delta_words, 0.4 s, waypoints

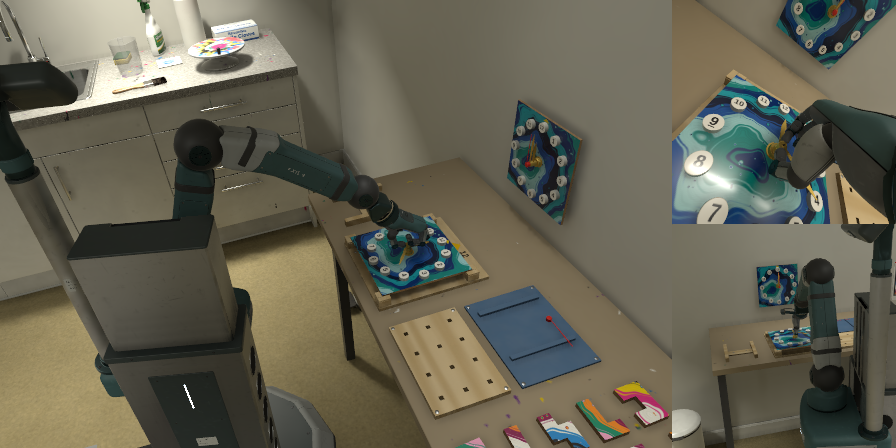R 111 833 962, -2 100 8, 100 1 8, 4, tips 18 32 106, 18 58 108, 6 44 70. Base. Camera 872, -5 61 79, 100 9 0

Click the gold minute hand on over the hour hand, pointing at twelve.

R up 14 tipaway 0 open 24t499485501i498519499m500500502 B500500500
